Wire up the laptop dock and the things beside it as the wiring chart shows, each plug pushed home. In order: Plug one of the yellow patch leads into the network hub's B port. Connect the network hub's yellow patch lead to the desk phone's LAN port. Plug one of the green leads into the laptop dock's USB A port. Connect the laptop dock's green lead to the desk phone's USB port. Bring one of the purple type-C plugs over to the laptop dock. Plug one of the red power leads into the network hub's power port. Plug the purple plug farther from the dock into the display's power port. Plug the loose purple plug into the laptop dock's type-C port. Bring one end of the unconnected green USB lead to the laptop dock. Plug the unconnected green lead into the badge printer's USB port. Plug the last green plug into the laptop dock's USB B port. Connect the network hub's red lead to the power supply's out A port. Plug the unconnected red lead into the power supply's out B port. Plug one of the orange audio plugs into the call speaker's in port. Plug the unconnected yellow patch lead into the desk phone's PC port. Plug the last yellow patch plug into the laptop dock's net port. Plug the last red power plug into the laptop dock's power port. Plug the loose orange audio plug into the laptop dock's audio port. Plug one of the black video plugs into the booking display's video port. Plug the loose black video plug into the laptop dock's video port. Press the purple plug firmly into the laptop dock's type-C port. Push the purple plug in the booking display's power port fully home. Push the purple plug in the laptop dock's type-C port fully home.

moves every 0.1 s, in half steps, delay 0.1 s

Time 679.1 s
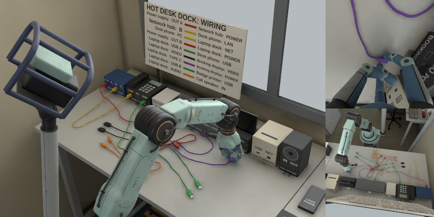C535 R548788563506600504579492561028t500528602i516510647m484510647e481698508

R502498499496486505500
R502500499496486505500
R503500501498486504500
hold
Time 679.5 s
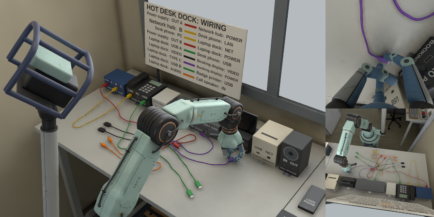C535 R549788563503600502572496569028t500528602i516510647m484510647e483699509

R500504500
hold
R500504500
R500504500
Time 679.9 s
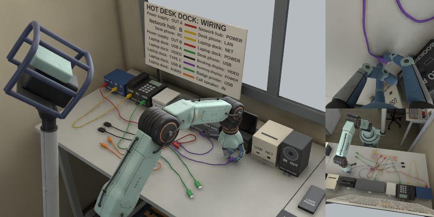C535 R549788563502600502569497572028t500529602i516510647m484510647e483700509

R500504500
R500504500
hold
R500500500
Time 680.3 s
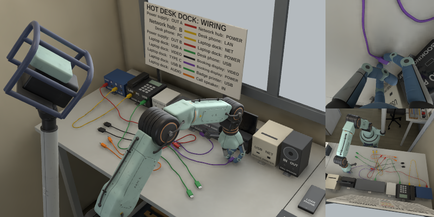C535 R549789563502600502569497572028t500528602i516510647m484510647e483700509

Ri501500500
hold
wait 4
R498498501
hold
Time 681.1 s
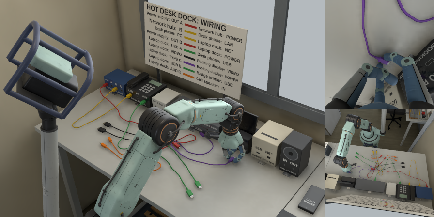C535 R549789563502600502569497572028t500528602i517510647m484510647e483700509

hold
hold
Ri493496500m505497500
hold
hold
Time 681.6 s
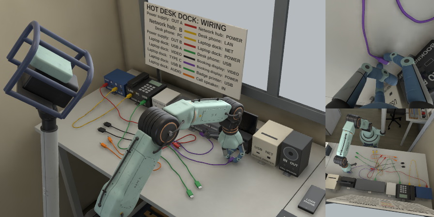C535 R549789563502600502569497572027t500528602i516509647m484509647e483700509

Ri496498499
Ri494498498m504498499
Ri492497497m506498498
Ri491497497m508498497
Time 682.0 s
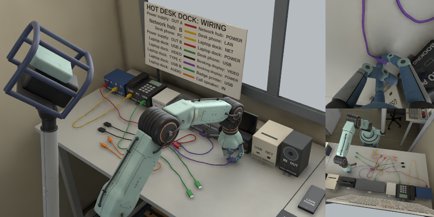C535 R549789563502600502569497572022t500529602i512506647m486507647e483700509

Ri490498496m510498496
Ri489499496m511499495
hold
hold
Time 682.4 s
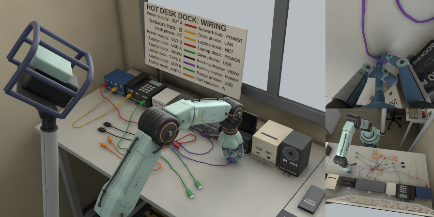C535 R549789563502600502569497572021t500528602i511505647m487506647e483700509

R497498495
R491496489
R482496481500504500500
R476494475500510500500
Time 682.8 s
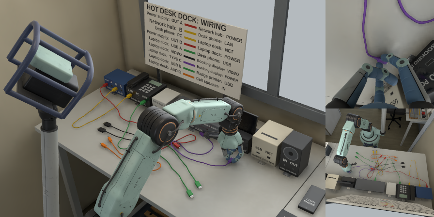C535 R548788562502600502569497572021t500528602i511505647m487506647e482699508

R476494470500516500500
R476496470498522501500
R475496473499526503500
R474498471501528502500
